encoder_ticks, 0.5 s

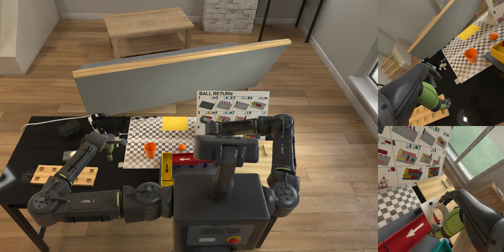R joints 98 18 -110 100 72 -100 142, 479 -115 165, -1 0 -100, 48 -88 0, 71, tips 15 2 125, 24 88 126, 7 89 126, -10 41 59, -22 40 54. L joints 82 98 -82 121 74 -56 29, 402 424 230, 1 -1 -100, -100 0 -1, 36, tips 15 -11 124, 15 -82 125, 6 -43 74, -10 -40 66, -21 -39 59. Torso joints 383. Base. Camera -424 151 1247, 70 -6 -71, -4 -100 5
3158,2256,792,3182,2867,905,3666,71,15,2,125,24,88,126,7,89,126,-10,41,59,-22,40,54,2979,3160,1120,3425,2894,1414,2374,36,15,-11,124,15,-82,125,6,-43,74,-10,-40,66,-21,-39,59,383,0,0,2048

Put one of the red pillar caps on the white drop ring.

3188,2265,818,3192,2893,877,3650,73,15,3,125,24,91,125,7,91,125,-10,41,65,-22,40,58,2979,3161,1120,3425,2894,1415,2374,37,15,-11,124,15,-82,125,6,-43,74,-10,-40,66,-21,-39,59,383,0,0,2048
